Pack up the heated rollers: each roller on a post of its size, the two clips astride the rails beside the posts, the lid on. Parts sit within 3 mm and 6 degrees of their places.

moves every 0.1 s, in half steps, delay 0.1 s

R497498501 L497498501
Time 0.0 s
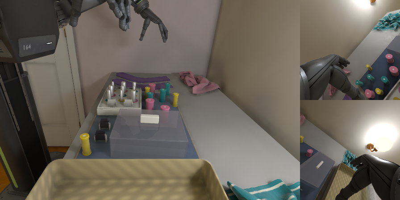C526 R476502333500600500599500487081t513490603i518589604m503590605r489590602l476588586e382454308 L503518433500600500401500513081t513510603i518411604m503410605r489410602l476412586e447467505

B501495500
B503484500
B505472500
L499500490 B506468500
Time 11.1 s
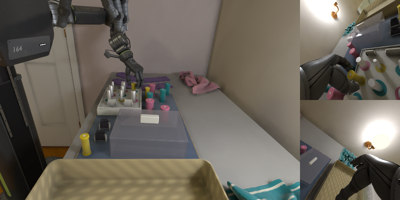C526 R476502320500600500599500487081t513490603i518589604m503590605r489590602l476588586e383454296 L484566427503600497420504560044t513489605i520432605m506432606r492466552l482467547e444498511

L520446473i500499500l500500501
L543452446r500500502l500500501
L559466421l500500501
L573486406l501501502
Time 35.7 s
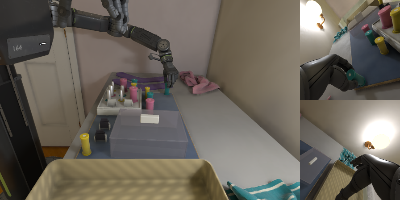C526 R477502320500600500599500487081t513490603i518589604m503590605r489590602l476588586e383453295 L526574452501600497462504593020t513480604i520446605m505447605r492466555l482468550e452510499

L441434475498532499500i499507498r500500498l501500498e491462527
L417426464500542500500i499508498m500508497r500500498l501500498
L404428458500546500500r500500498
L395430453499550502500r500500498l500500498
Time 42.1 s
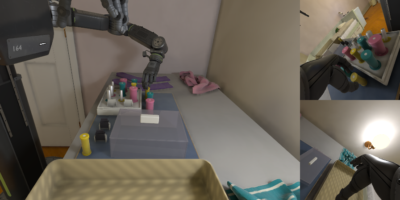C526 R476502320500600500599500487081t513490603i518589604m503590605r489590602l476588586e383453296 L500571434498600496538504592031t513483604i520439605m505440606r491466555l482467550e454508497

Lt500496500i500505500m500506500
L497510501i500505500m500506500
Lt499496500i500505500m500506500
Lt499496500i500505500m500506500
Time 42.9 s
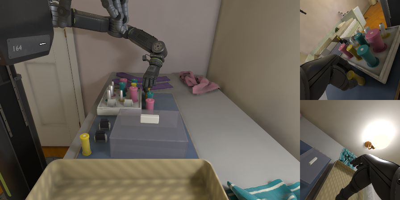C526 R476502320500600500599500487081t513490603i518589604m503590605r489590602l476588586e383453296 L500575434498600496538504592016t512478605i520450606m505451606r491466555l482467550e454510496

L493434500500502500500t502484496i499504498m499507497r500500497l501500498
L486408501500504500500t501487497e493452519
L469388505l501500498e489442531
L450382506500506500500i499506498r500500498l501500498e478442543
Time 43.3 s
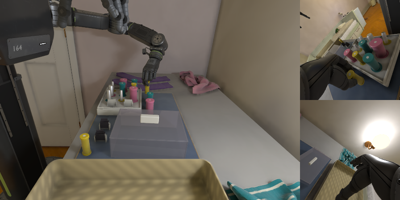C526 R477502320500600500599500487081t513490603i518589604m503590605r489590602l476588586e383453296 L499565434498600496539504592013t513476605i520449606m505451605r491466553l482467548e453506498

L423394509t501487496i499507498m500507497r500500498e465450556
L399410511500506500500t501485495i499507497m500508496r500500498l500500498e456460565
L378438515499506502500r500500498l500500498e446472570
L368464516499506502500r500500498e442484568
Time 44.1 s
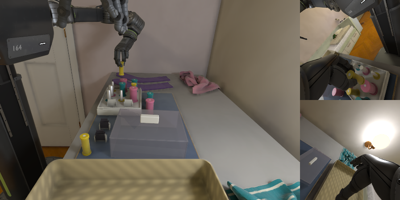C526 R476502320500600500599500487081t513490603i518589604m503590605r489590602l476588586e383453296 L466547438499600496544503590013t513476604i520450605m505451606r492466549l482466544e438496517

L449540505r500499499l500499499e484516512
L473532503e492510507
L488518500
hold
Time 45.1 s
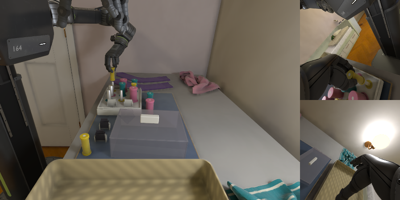C526 R476502320500600500599500487081t513490603i518589604m503590605r489590602l476588586e383453296 L458554438498600496545504589013t513476604i520450605m505451606r492465548l482465543e433498521

L497518498
L496528500
L497540501501500498500
L497550501
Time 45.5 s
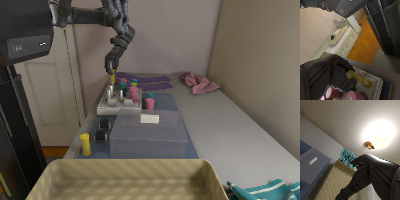C526 R476502320500600500599500487081t513490603i518589604m503590605r489590602l476588586e383453296 L457557438499600496546504589013t513476604i520450605m505451606r492465548l482465543e433499521

L500552500
L497548501
L497536501
L497524501
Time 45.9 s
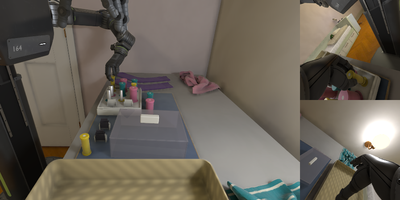C526 R477502320500600500599500487081t513490603i518589604m503590605r489590602l476588586e383453296 L458565438500600496546503589013t513476604i520450605m505451606r492465548l482465543e435502520

L497514501
hold
hold
hold
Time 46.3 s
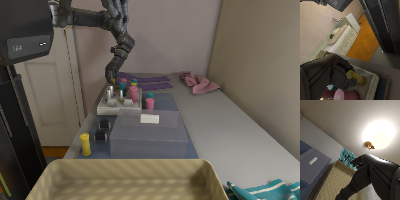C526 R476502320500600500599500487081t513490603i518589604m503590605r489590602l476588586e383453296 L458568438500600496545503589013t513476604i520450605m505451606r492465548l482465543e435503520

hold
Lt500492498i499503499m500505498
L498500499t501500500i500501500m500501500
Lt500501500i500499500m500499500
Lt500501500i500498500m500498500
L499500502t500501500i500497500m500497500
Lt500502500i500497500m500497500
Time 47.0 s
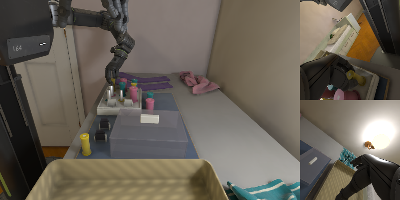C526 R476502320500600500599500487081t513490603i518589604m503590605r489590602l476588586e383453296 L458568438500600496545503589017t513478605i521448605m506450606r492465548l482465543e435504520

L499496502t500508500i500492500m500489499r500501502l500500502
L497492501t500512500i500487500m500485499r500501505l500501503
L498480499t500508500l500502505
L501468498
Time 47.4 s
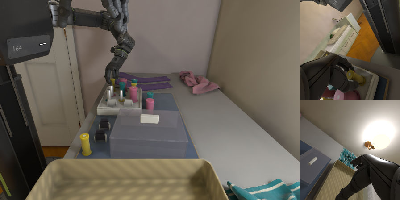C526 R476502320500600500599500487081t513490603i518589604m503590605r489590602l476588586e383453296 L458568438500600496546503589028t513483605i521442605m506442605r492465549l482465544e435503520

L514456492i499498500r500500502l500500502e507482495
L531452486l501500501e522478482
L563456472500498500500r500500502l501500501e540480463
L590464460500496500500e557486445
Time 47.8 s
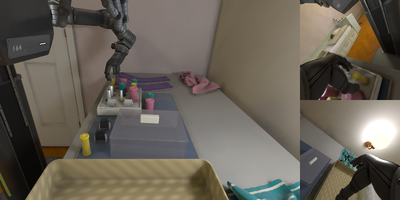C526 R476502320500600500599500487081t513490603i518589604m503590605r489590602l476588586e383453296 L460562437500600496546503589043t513489605i520433605m506433605r492466553l482467548e436501519

L610472450499494502500l500500501e567494428
L620480444500494500500r500500501l500500501e571496416
L624490442500494500500
L623500444500492500500
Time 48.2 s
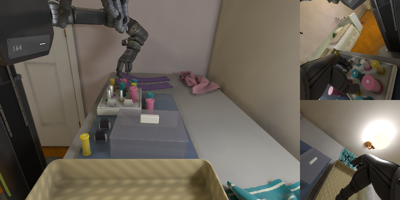C526 R477502320500600500599500487081t513490603i518589604m503590605r489590602l476588586e383453296 L473557431499600496544504590043t513489605i520433605m506433605r492466555l482467549e445499510

L617518445
L610534450500494500500
L585550461501494498500e541534406
L557558473e525532429
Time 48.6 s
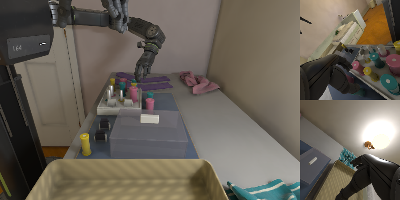C526 R476502320500600500599500487081t513490603i518589604m503590605r489590602l476588586e383453296 L495559422498600496540504591043t513489605i520433605m506433605r492466555l482467550e456503494

L529550486499496497500
L512536495
hold
hold
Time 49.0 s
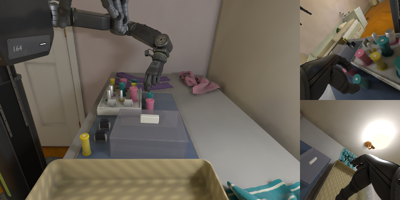C526 R476502320500600500599500487081t513490603i518589604m503590605r489590602l476588586e383453296 L503567418498600496538504592043t513489605i520433605m506433605r492466555l482467550e459507485

L499502502
hold
hold
hold
L497518501t500495500i500505500m500505500
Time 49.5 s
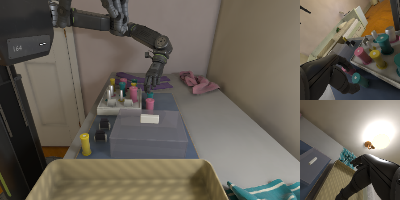C526 R476502320500600500599500487081t513490603i518589604m503590605r489590602l476588586e383453296 L503568418498600496538504592043t513489605i520433605m506433605r492466555l482467550e459508485

L498538499
L498544499t499495500i500505500m500505500
L500538500t499495500i500505500m500505500
L499522502i500505500m500505500
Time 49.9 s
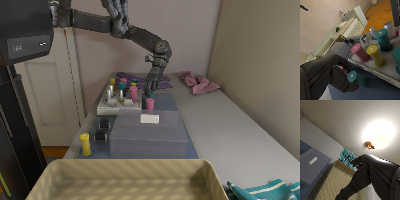C526 R476502320500600500599500487081t513490603i518589604m503590605r489590602l476588586e383453296 L503573418498600496538504592033t513484605i520439605m506438605r492466555l482467550e459510484

Lt500496500i500505500m500505500
Lt500495500i500505500m500505500
L497500501t500495500i500505500m500505500
Lt500499500i500501500m500505500
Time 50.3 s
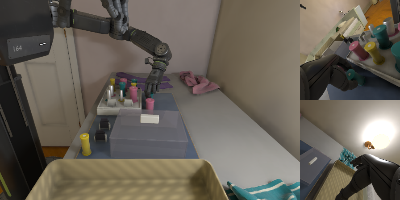C526 R476502320500600500599500487081t513490603i518589604m503590605r489590602l476588586e383453296 L503575418498600496538504592022t512479605i520444606m506445605r492466555l482467550e459512483

L497496501t500498500i500502500m500501500
L497484501t501491498i500504499m499502499r500500499l500500499
L499464502t502485496i499506498m499504498r500500497l500500498
L496432502t502483495i499508497m500506497l501500498e504460509
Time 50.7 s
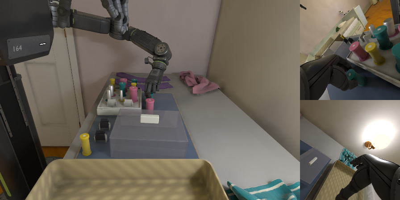C526 R476502320500600500599500487081t513490603i518589604m503590605r489590602l476588586e383453296 L503575418498600496538504592021t512479605i520445606m505446606r492466555l482467550e459512483

L490406501r500500498l501500498
L471386497i499510497m500507497r500500498l501499498
L450382494r500500498
Re506500501 L419398492r500500498l500500498e481442553
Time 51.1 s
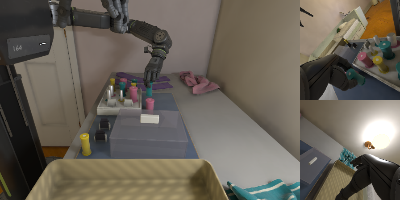C526 R476502320500600500599500487081t513490603i518589604m503590605r489590602l476588586e383453296 L501560418499600496538504592019t513477604i521445605m506446605r492466552l483467547e458505486

L393422489e476452558
L373452489t501484496r500500498l500500498e469460561
L362476487
L358496485
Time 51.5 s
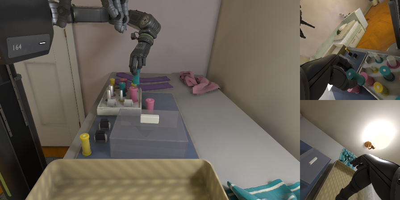C526 R476502320500600500599500487081t513490603i518589604m503590605r489590602l476588586e383453295 L485548415500600496538503592019t512477605i521446605m505447605r492466549l482467545e454496496

L361510484r500499498l500499499
L381524487e485498526
L406532492e491502516
L440532496e497504505
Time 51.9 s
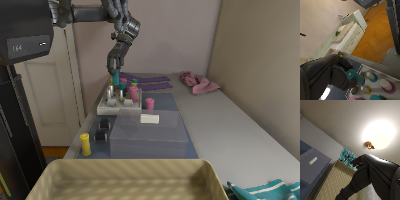C526 R476502320500600500599500487081t513490603i518589604m503590605r489590602l476588586e383453296 L464549413499600497538503592019t512477605i521446605m505446605r492465548l482466543e450494503

L467526497t503484495r499499499l500499499
L487516499
hold
hold
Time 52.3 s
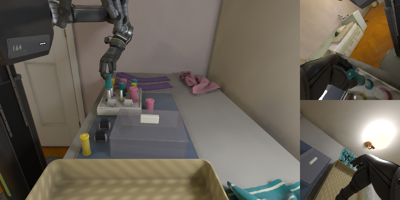C526 R476502320500600500599500487081t513490603i518589604m503590605r489590602l476588586e383453295 L459553412499600496538504592019t512477605i521446605m505447605r491464547l482465543e450494503

hold
hold
L500502500502500501500
L500508500503500502500
L500518500
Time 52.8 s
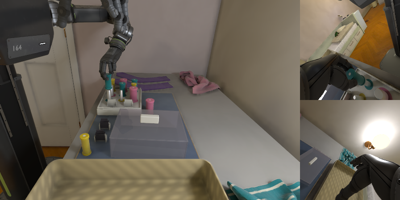C526 R476502320500600500599500487081t513490603i518589604m503590605r489590602l476588586e383453295 L459554412498600497538504592019t513477605i521446605m505447605r491464547l482465542e450495503

L497528501503500502500
L497540501
L497550501
L499552502
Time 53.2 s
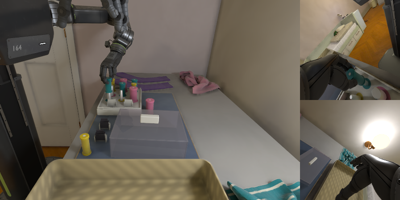C526 R476502320500600500599500487081t513490603i518589604m503590605r489590602l476588586e383453295 L459559412497600498538503592019t513477605i521446605m505447605r491464547l482465542e451496502

L499550502
L499538502
L497526501
hold
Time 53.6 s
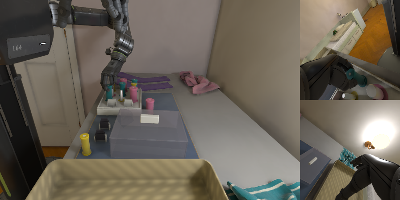C526 R476502320500600500599500487081t513490603i518589604m503590605r489590602l476588586e383453295 L459566412497600499538503592019t513477605i521446605m505447605r491464547l482465542e452501501

hold
hold
hold
L499500502t502488497i498507498m500505498
Lt500496499i499503499m500502499
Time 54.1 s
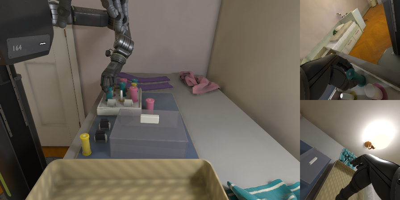C526 R476502320500600500599500487081t513490603i518589604m503590605r489590602l476588586e383453295 L459568412497600499538502592019t513477605i521446605m505447605r491464547l482465542e452502501

Lt500501500i500499500m500499500
Lt500501500i501499500
L497500501t500501500i501498500m500498500
Lt500502500i500498500m500497500
